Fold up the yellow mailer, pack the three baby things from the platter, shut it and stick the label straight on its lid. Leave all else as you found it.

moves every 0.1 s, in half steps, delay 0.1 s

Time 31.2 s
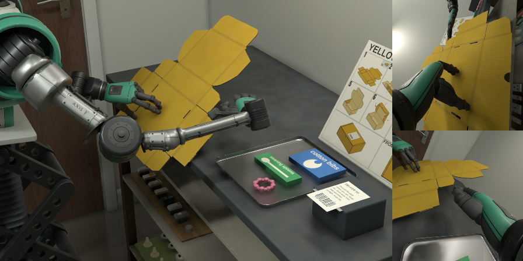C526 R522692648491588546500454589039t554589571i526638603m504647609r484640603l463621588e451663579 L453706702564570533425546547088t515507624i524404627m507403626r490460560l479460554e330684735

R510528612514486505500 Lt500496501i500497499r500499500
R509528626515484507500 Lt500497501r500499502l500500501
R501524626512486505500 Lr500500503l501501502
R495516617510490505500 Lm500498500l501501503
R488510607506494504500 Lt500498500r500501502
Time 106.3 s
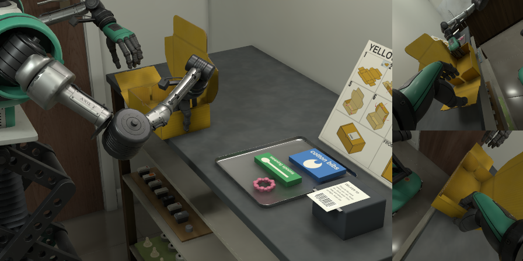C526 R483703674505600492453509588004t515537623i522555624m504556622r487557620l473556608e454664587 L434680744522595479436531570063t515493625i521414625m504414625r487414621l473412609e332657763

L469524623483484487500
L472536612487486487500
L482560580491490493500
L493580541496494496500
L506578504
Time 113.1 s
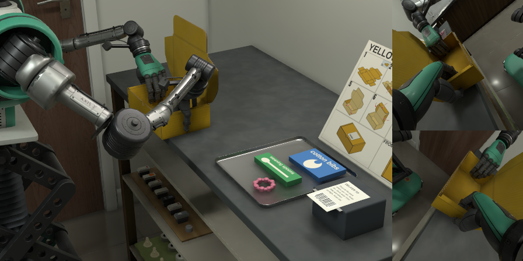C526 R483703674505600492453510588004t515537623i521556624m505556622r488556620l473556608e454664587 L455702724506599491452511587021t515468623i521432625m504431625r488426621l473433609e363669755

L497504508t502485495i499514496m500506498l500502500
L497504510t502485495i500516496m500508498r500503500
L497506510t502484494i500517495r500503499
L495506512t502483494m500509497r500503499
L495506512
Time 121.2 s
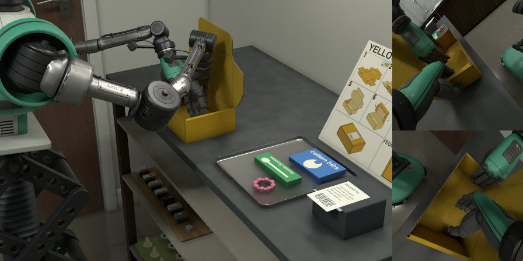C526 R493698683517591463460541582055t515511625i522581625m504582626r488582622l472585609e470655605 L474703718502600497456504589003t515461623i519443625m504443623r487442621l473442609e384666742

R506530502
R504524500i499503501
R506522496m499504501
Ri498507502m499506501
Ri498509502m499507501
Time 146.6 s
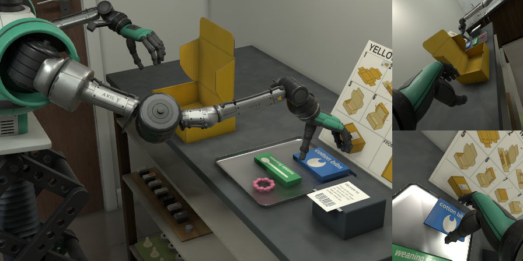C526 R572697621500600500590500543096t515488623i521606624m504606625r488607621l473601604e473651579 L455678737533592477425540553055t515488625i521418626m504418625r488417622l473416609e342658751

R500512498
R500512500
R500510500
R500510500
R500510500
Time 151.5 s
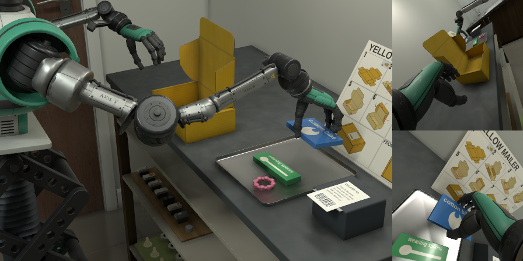C526 R566682622499600500590501543080t515500624i521595625m504596625r488592621l472591608e472649574 L455678737533592477425540553055t515488625i521418626m504418625r488417622l473416609e342658751

R414482527498500504500
R392484530496500506500
R380492531495498510500
R376498531495498512500
R374502531493498515500
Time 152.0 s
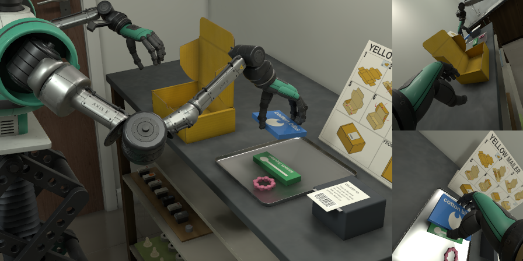C526 R542678629495600497590506543080t515500624i521595625m504596625r488592621l472591608e466655563 L455678736533592477425540553055t515488625i521418626m504418625r488417622l473416609e342658751

R374502531493498515500
R376500531493498515500
R376500533493498515500
R377500539495498514500
R381502551497498512500
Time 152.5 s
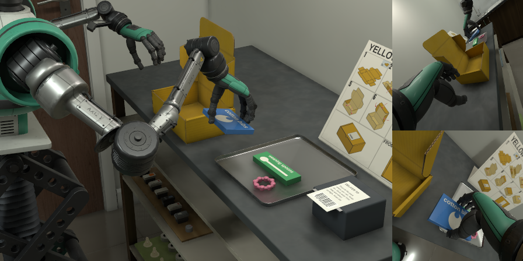C526 R510678636485599492588517544080t515500624i521595625m504596625r488592621l472591608e461658558 L455678736533592477425540553055t515488625i521418626m504418625r488417622l473416609e342658751

R397500572498500506500
R413500591500500500500e517522571
R428500608502500496500e521520589
R438500615503498492500
R449500618505498490500
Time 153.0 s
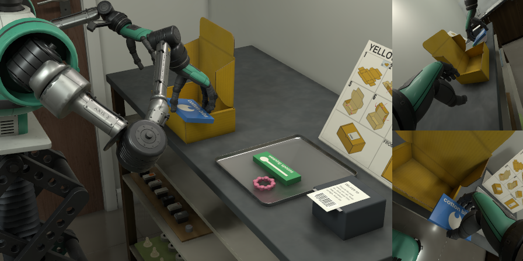C526 R486679657484598492588518544080t515500624i521595625m504596625r488592621l472591608e463664571 L455678736533592477425540553055t515488625i521418626m504418625r488417622l473416609e342658751

R460502615507500487500
R493508601507500487500
R530518580509500485500
R554530556509500485500
R557540538507500487500
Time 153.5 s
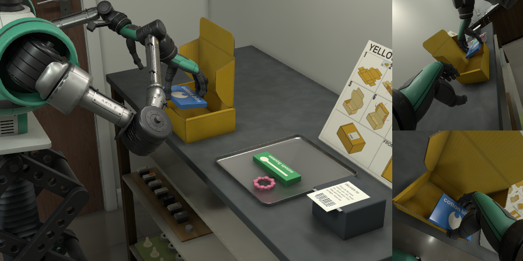C526 R484681683495600497589506545080t515500624i521595625m504596625r488592621l472591608e465666594 L455678737533592477425540553055t515488625i521418626m504418625r488417622l473416609e342658751

R540556521
R519568507504500496500e489514485
R504572500e486518479
R502568496e487518483
R502554498
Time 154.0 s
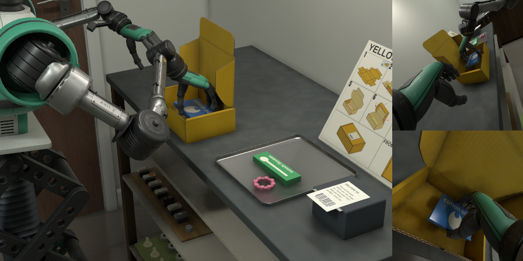C526 R491696688500600500589500545080t515500624i521595625m504596625r488592621l472591608e463668593 L455678737533592477425540553055t515488625i521418626m504418625r488417622l473416609e342658751

R502538498
R500520498
hold
Rt501519500r499498501
hold
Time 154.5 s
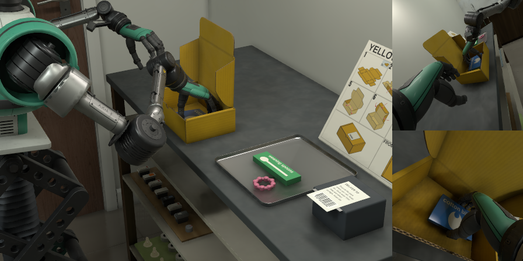C526 R491702688501600501589499545080t515500624i521595625m504595625r488592621l472591608e461670592 L455678736533592477425540553055t515488625i521418626m504418625r488417622l473416609e342658751

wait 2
R500496498t501510501i500493501m500497501r500499500
R502482498t500501500i500499500m500499500r500499500
R502460500t500499500i500501500m500501500r500501500l500501500
R498440498t500498500i500503500m500502500r500503500
R491418491498500502500t500493500i500505500m500505500r500509500l500506498
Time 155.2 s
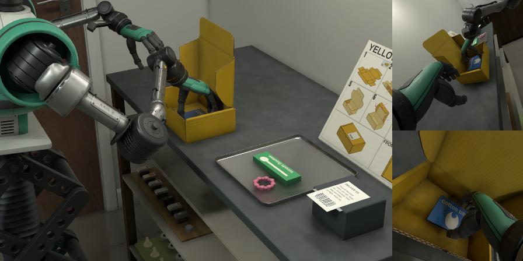C526 R491697687500600500589500545080t515501624i521595625m504596625r487592621l472592608e462670592 L455678736533592477425540553055t515488625i521418626m504418625r488417622l473416609e342659751

R480412475496500506500m500503500r500507500l500508496
R464424447493500515500e517480483
R454448415490500521500e509488457
R472470392490500521500l500499501
R503484381491500517500
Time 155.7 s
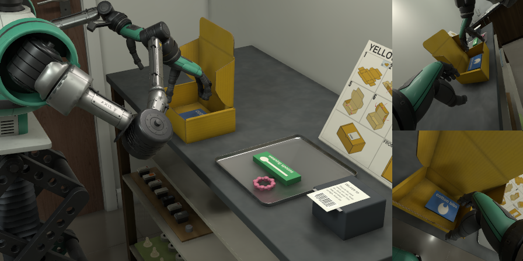C526 R484680674490599496589510545090t515494624i521599625m504599625r487599622l472600604e465665589 L455678737533592477425540553055t515488625i521418626m504418625r488417622l473416609e342659751

R531494377491500515500l500499501
R547498378493502513500l500501500
R557500381495510508500
R562502387496520502500
R565502399496534496500
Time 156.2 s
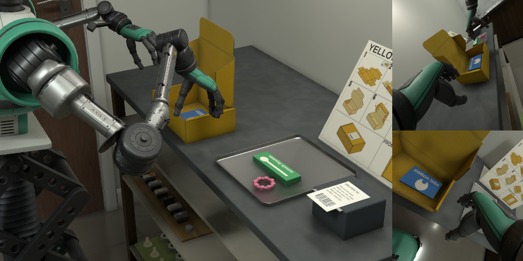C526 R493679644481598492589521540090t515494624i521599625m504599625r487599622l472599605e462662565 L455678737533592477425540553055t515488625i521418626m504418625r488417622l473416609e342658751

R568504411495546492500
R566504423497550490500
R563506431497552488500e492484475
R561504435497552488500
R561504435497552488500
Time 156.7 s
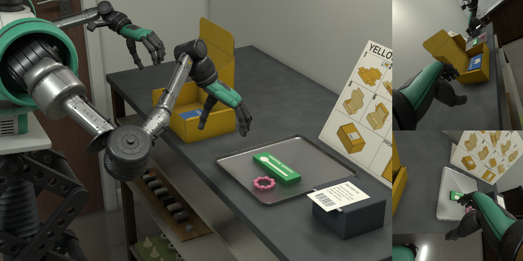C526 R510680623485599497599515500090t515494624i521599625m504599625r487599622l472599605e458657553 L455678737533592477425540553055t515488625i521418626m504418625r488417622l473416609e342658751

R561506435499552488500
R559506435497552486500
R559504435497552486500
R560506437497550488500
R554524444499546488500
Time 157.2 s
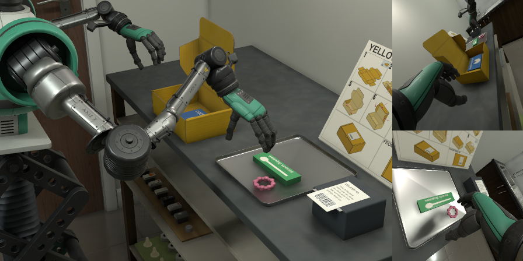C526 R527682607495600500590505456090t515494624i521599625m504599625r487599622l472599605e458656552 L455678736533592477425540553055t515488625i521418626m504418625r488417622l473416609e342658751

R545544453499538490500
R528558472498522494500
R511560489498508498500
R500540500
R498514500500500498500
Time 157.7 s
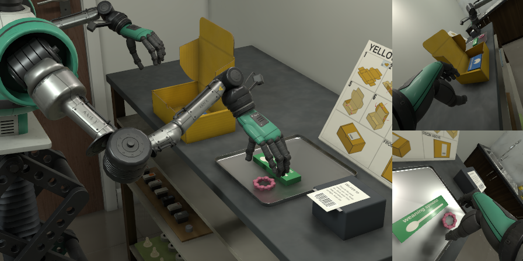C526 R535694599499600500577501437090t515494624i521599625m504599625r487599622l472599605e457660554 L455678736533592477425540553055t515488625i521418626m504418625r488417622l473416609e342658751

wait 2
R500500500
hold
R498500500
R496498500
hold
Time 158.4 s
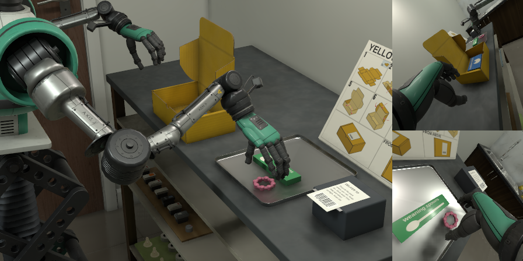C526 R534694599500600500578500437090t515494624i521599625m504599625r487599622l472599605e456660554 L455678737533592477425540553055t515488625i521418626m504418625r488417622l473416609e342658751

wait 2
R500500498500498500500t500505500i500495500m500495500r500495500l500499501
R500504496500492500500l500494503e497490484
R498508494500486500500t500504500i500496500m500495500r500495500l500497501
R498510494500484500500i501500500m499500500r500497500l500497501
R498510496500484500500t500505500i500497500m500498500
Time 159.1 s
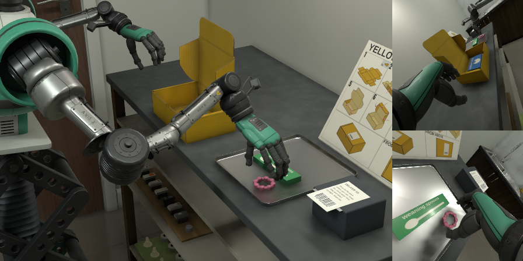C526 R534695598500600500581500441080t515499625i521594625m504594625r487594621l472594607e456659551 L455678737533592477425540553055t515488625i521418626m504418625r488417622l473416609e342659751

R500510494500484500500t500501500i500499500m500499500
R500510496500486500500t500507501i500496501m500497500
R498512498t499500500i500499500m500499500
R500510498t500505500i500497500m500499500
R500512498t500510500i500495500m500498500
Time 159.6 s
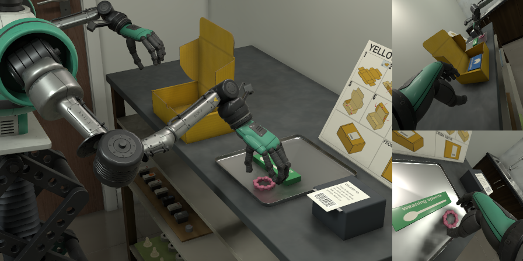C526 R534698597500600500587500451072t515504625i521591626m504592625r487593621l473590609e453657547 L455678736533592477425540553055t515488625i521418626m504418625r488417622l473416609e342658751

R500512500t500497500i500502500m500499500
R498512500m500501500
R500510500t500493499m500501500
R500510500
R500510500
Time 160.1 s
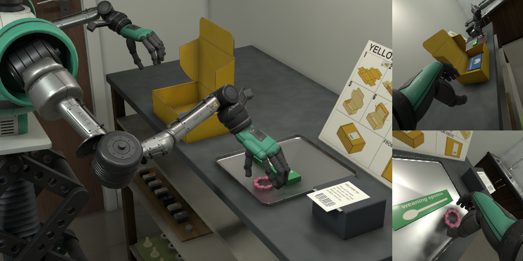C526 R534701597500600500587500451074t515503625i521592626m504592625r487593621l473590609e453658547 L455678736533592477425540553055t515488625i521418626m504418625r488417622l473416609e342658751

R500510500
R500510500
R500510500
R500510500
R500510500
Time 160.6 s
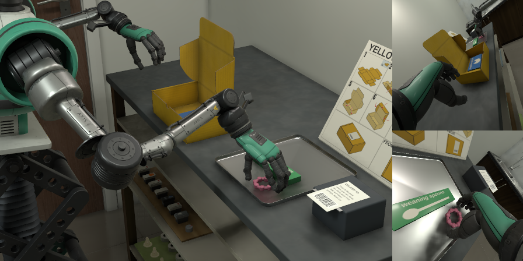C526 R534704597500600500587500451075t515502624i521592626m504592625r487593621l473590609e452659548 L455678736533592477425540553055t515488625i521418626m504418625r488417622l473416609e342658751

R500512500
R498514500
R498500500
hold
hold
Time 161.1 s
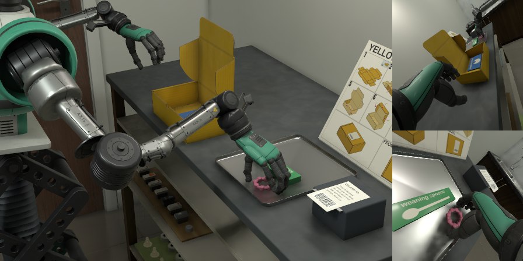C526 R534704597500600500587500451075t515502624i521592626m504592625r487593621l473590609e452660548 L455678737533592477426540553055t515488625i521418626m504418625r488417622l473416609e342658751

R500500500
hold
hold
Rt500506500i500497500m500495500r500495500l499496500
Rl499496500
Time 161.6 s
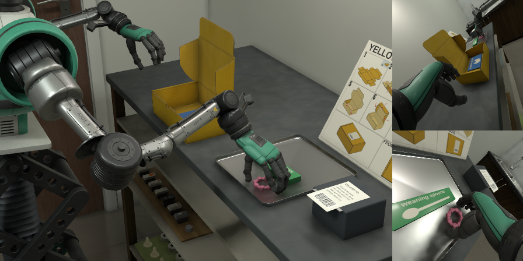C526 R534704597500600500587500451074t515502624i521592626m504591625r487592621l473590609e452659548 L455678737533592477425540553055t515488625i521418626m504418625r488417622l473416609e342658751

Rt500506500i500497500m500495500r500495500
Rt500505500i500497500m500495500r500495500
Rt500505500i500497500m500495500r500495500l499503498
Rt500505500i500496500m500495500r500495500
Rt500505500m500495500r500495500l499507498
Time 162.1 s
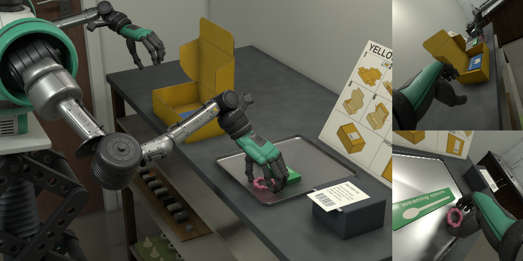C526 R534704597500600500587500451060t515510624i521586626m504583625r488583621l473583611e452659548 L455678737533592477425540553055t515488625i521418626m504418625r488417622l473416609e342658751

Rt500505500i500496500m500495500r500495500
Ri500496500m500495500r500495500
Rt500504500i500496500m500495500r500495500l500504499
Rt500499500i500496500m500501500r500495500
Ri500495500m500501500r500495500
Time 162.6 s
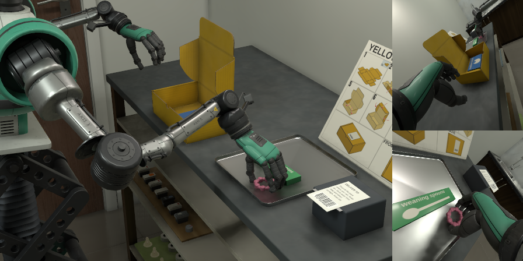C526 R534704597500600500587500451051t515513624i521581626m504577625r488575622l473589609e452659548 L455678737533592477425540553055t515488625i521418626m504418625r488417622l473416609e342658751

Rt500503500i500499500m500499500r500499500
Rt500511499i500497499m500496499
Rt501518498i500494499m500495499
Rt501519498i500492499m500495499
Rt501518497i500490499m500493499r500499500
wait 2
R500476500
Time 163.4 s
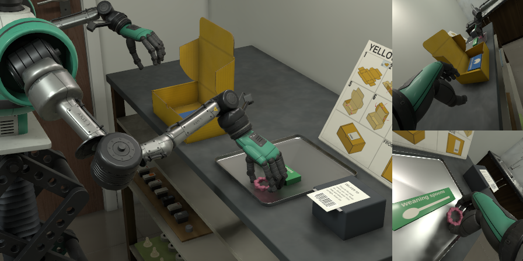C526 R534704597500600500587500451048t515516624i521580625m504577625r488573622l473590609e452659548 L455678737533592477425540553055t515488625i521418626m504418625r488417622l473416609e342658751

R500446500
R500410502500498500500
R492394507500494502500
R474400528500482506500
R454426552501466510500
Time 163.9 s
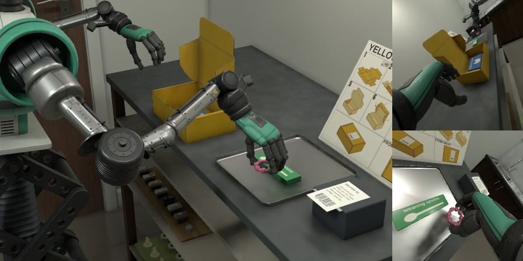C526 R534689598500600500588500452048t515516624i521580625m504577626r488572622l473590609e454656547 L455678736533592477425540553055t515488625i521418626m504418625r488417622l473416609e342658751

R439460569501454512500
R432484577501450514500e504496502
R428500582501448516500
R430502579501448516500
R430502581501448516500
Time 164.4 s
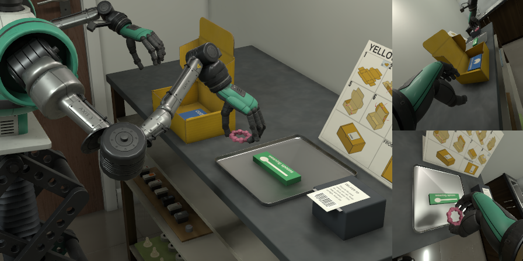C526 R518678614490600498599509488048t515516624i521580625m504577626r488572622l473590609e456654548 L455678736533592477425540553055t515488625i521418626m504418625r488417622l473416609e342658751

R428500584501448514500
R426500588501448514500
R425502594501450512500
R427502602503456510500
R432500609502464506500
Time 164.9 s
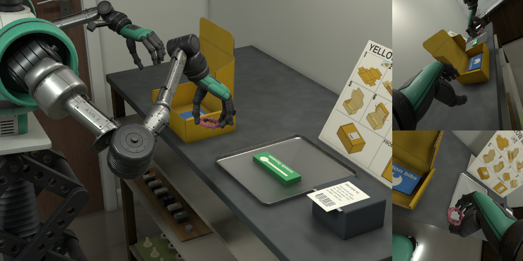C526 R499679636481598491592521532048t515516624i521580625m504577626r488572622l473590609e460659557 L455678736533592477425540553055t515488625i521418626m504418625r488417622l473416609e342658751

R438500615504472500500
R443500619506480496500
R445500618506484494500
R445498618506486494500e513506597
R445500618506486494500
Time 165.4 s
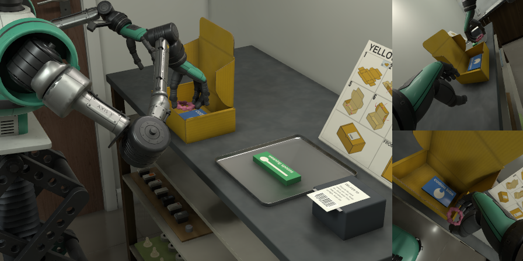C526 R483679665484598490582520554048t515516624i521580625m504577626r488572622l473590609e465664580 L455678737533592477425540553055t515488625i521418626m504418625r488417622l473416609e342658751

R445500618506486494500
R449500618506486494500
R460502613507488491500
R497510598509490489500e502478560
R534520578511494487500e512468529
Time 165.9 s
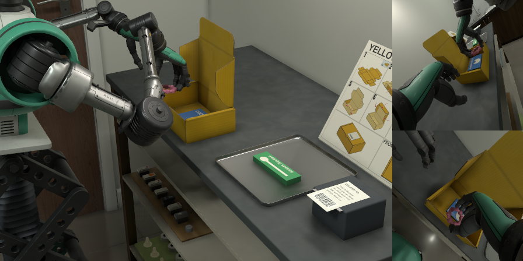C526 R470679695490599492576513564048t515516624i521580625m504577626r488572622l473590609e464664605 L455678737533592477425540553055t515488625i521418626m504418625r488417622l473416609e342658751

R558532554511498489500e509480509
R557544536511500491500
R537558517
R519568507
R506574500
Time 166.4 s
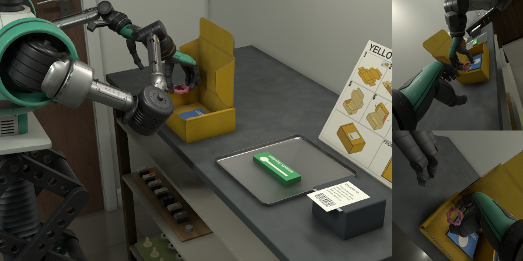C526 R480688709499600499574502567048t515516624i521580625m504577626r488572622l473590609e465661610 L455678737533592477425540553055t515488625i521418626m504418625r488417622l473416609e342658751

R502570496502500498500
R502554496
R502538498
R500518500
hold
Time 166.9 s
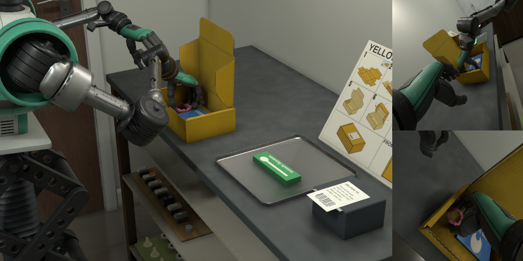C526 R481703709500600499574501567048t515516624i521580625m504577626r488572622l473590609e462666607 L455678736533592477425540553055t515488625i521418626m504418625r488417622l473416609e342658751

hold
hold
R498494498t501509499i499495500m501496499
R498486498t500501500i500500501m500499500
R500470500t500499500i500501500m500501500r500501500l500501500e510486503
R500456500t500499500i500501500m500502500r500502500l500502499
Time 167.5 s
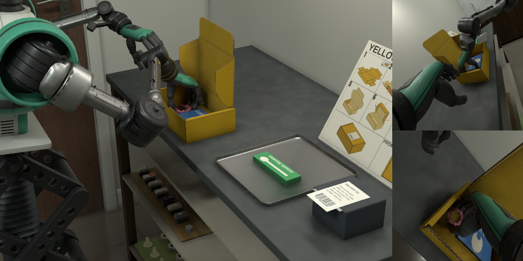C526 R480703709500600500574501567050t515515624i521581626m504578626r488572622l473590609e462666607 L455678737533592477425540553055t515488625i521418626m504418625r488417622l473416609e342658751

R500432498t500498500i500502500m500502500r500503500l500503499
R499416490500504502500t500498500i500503500m500503500r500504500l500504499
R495420458496512504500t500497500m500503500r500504500
R490440421493520511500i500500499m500503500r500508500l500501500
R490458390491526513500l499499500e516498441
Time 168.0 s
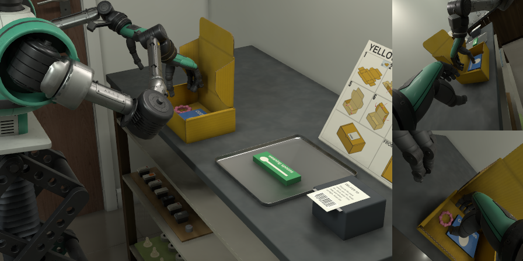C526 R480687706498600499577502564056t515512624i521584626m504582626r488577622l473592608e465661607 L455678737533592477425540553055t515488625i521418626m504418625r488417622l473416609e342658751

R491470376491528515500i500499500l500498501
R500480372491526513500l500497501
R515486373491518513500l500497501
R533494375491510513500l500496500
R545498376493504511500
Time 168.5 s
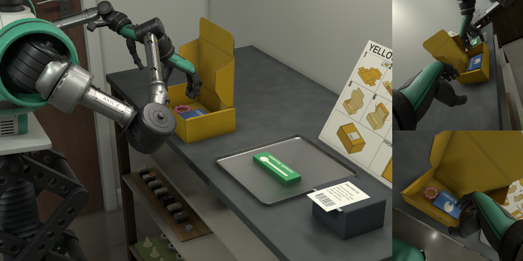C526 R479679676487599495587514547058t515510624i521583625m504583626r488583622l473589609e467662588 L455678736533592477425540553055t515488625i521418626m504418625r488417622l473416609e342659751

R553500380493502509500
R557500381495500508500e482468393
R566502389
R579502398500498500500
R594506417502498494500
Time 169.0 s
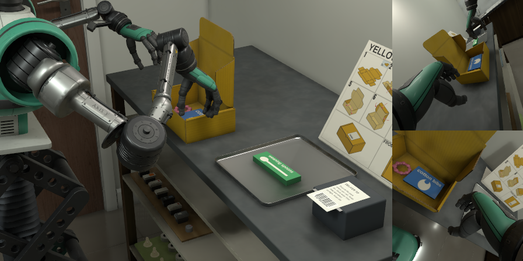C526 R493679645480598491587522544058t515510624i521583625m504583626r488583622l473586609e463657561 L455677737533592477426540553055t515488625i521418626m504418625r488417622l473416609e342658751

R605506430505498490500
R612508440507498485500
R614506441507498483500
R614508443507496483500
R612512445509496483500
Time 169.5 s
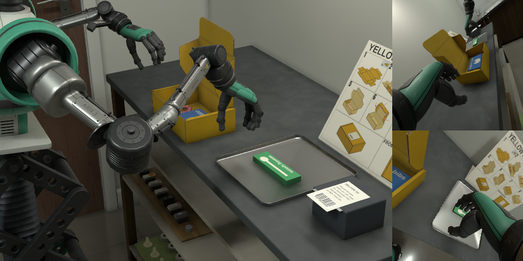C526 R520681628489599495587513547058t515510624i521583625m504583626r488583622l473586609e459651549 L455678737533592477425540553055t515488625i521418626m504418625r488417622l473416609e342658751

R599528453507498485500
R579546462505500488500
R547558478
R518560493
R500540502
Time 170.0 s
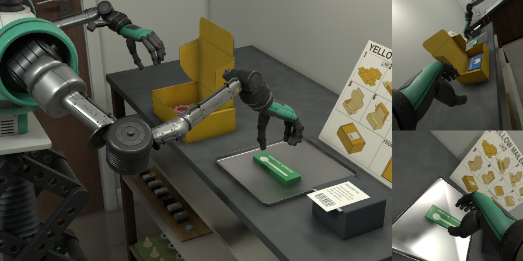C526 R543689617498600500587502549058t515510624i521583625m504583626r488583622l473586609e459652550 L455678736533592477425540553055t515488625i521418626m504418625r488417622l473416609e342658751

R498518502500500498500
hold
hold
R498514496t500497500i500503500m500503500r500503500l500502500
R496528494
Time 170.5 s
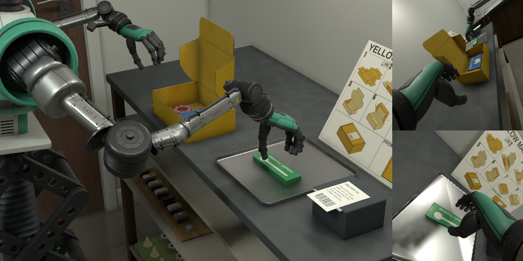C526 R543694617499600500587501549058t515510624i521583625m504583626r488583622l473586609e458654550 L455678736533592477425540553055t515488625i521418626m504418625r488417622l473416609e342658751

R496534494
R498530498
R498530500
R498526500
R500516500
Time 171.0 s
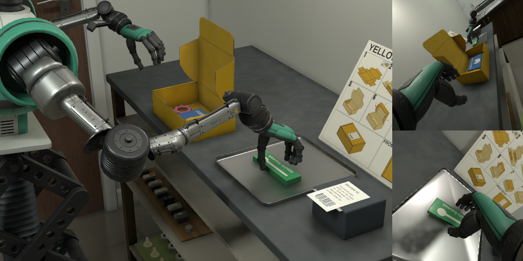C526 R542702616499600500587501549063t515508624i521586625m504586626r488586622l473588609e457656550 L455678736533592477425540553055t515488625i521418626m504418625r488417622l473416609e342658751

hold
hold
hold
Rt500506500i500495500m500495500r500495500l500494500
hold
Rt500505500i500495500m500495500r500495500l500494500
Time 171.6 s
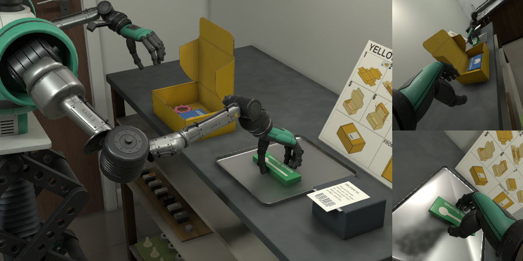C526 R542704616499600500587501549058t515511624i521583626m504584626r488584622l473584609e456657550 L455678737533592477425540553055t515488625i521418626m504418625r488417622l473416609e342658751

Rt500504500i500495500m500495500r500495500l500494500
Rt500504500i500495500m500495500r500495500l500494500
Rt500504500i500495500m500495500r500495500l500494500
Rt500504500i500495500m500494500r500495500l500494500
Rt500504500i500495500m500494500r500495500l500494500
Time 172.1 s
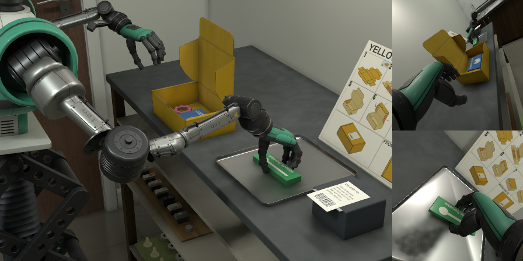C526 R542704616499600500587501549044t515517624i521576626m504576626r488576622l473575609e456657550 L455678736533592477425540553055t515488625i521418626m504418625r488417622l473416609e342658751

Rt500499500i500499500m500498500r500495500l500495500
Rt500507499i500497499r500495500l500499500
Rt500515498i500495499m500498499r500499500
Rt501520496i499492498m501497498r500498499
Ri499491498m501496498
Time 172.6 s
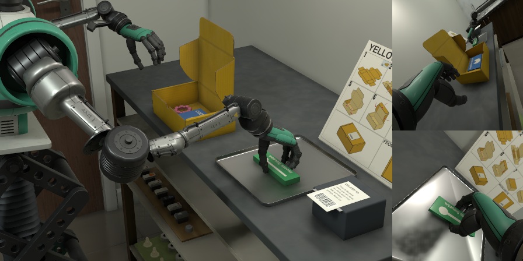C526 R542704616499600500587501549041t516518624i521573625m504573625r487573622l473570609e456657550 L455678736533592477425540553055t515488625i521418626m504418625r488417622l473416609e342658751

Rt500518496i500489498m500494498l500499500
Rm500494499
hold
hold
R500474500
R500446500
